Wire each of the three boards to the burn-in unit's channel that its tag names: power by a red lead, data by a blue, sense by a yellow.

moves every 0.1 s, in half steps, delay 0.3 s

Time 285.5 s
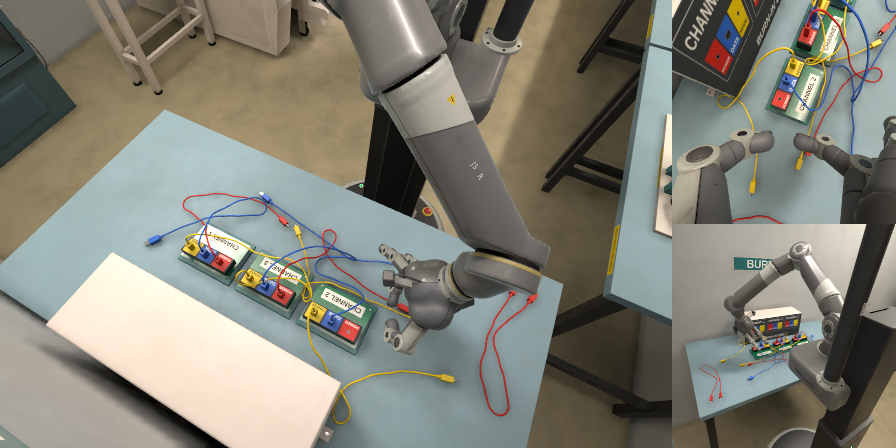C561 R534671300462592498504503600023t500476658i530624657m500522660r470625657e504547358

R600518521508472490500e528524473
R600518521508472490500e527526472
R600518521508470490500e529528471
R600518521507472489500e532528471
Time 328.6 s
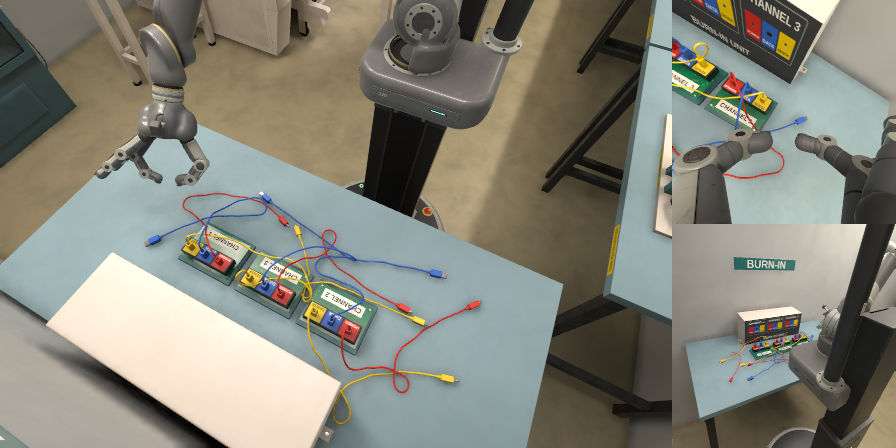C561 R404666371485579440404475491026t500474658i530624657m500524660r470625657e471537445

R469504495523446526500
R472502496525446525500
R475504494526446524500
R477504493528446523500
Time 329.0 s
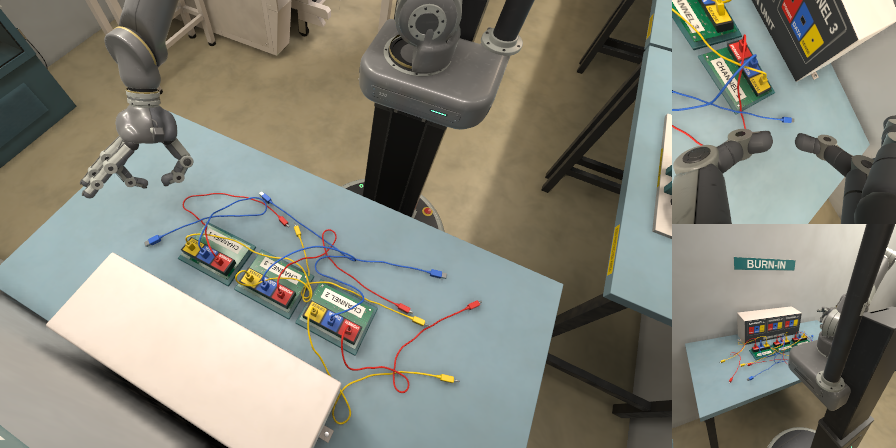C561 R397667370492585448424461448026t500474658i530624657m500524660r470625657e467540437

R480504494530446522500
R481504495531446521500
R482504494532446518500
R484504493534448517500
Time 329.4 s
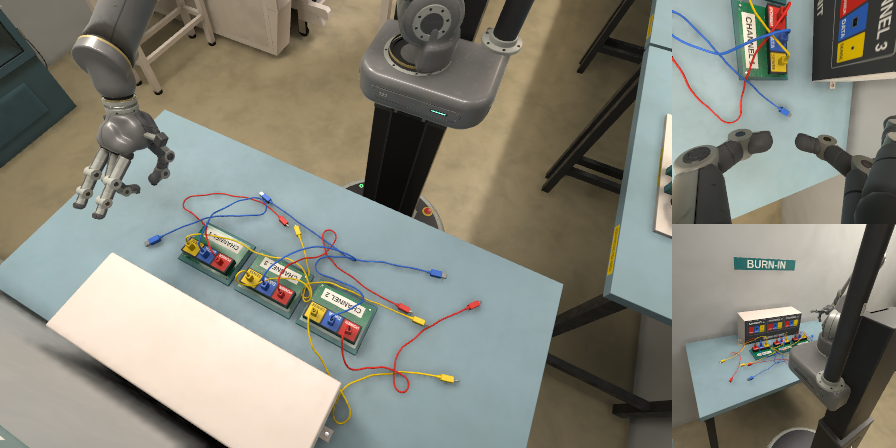C561 R392669369495593464461465415026t500474658i530624657m500524660r470625657e465542426

R485506495534450514500
R487508494531456512500
R490510495525466510500
R493514497516480507500
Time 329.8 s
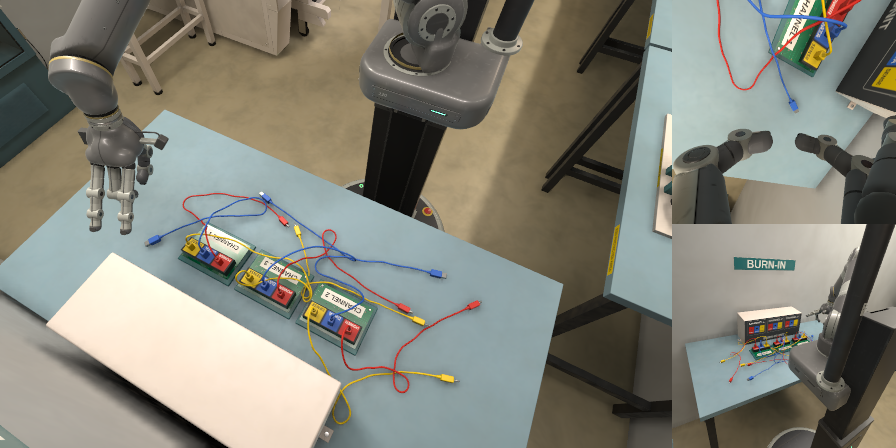C561 R388670369493599486503486401026t500474658i530624657m500524660r470625657e465545414

R497520499507492503500
R498516501503498501500
hold
hold
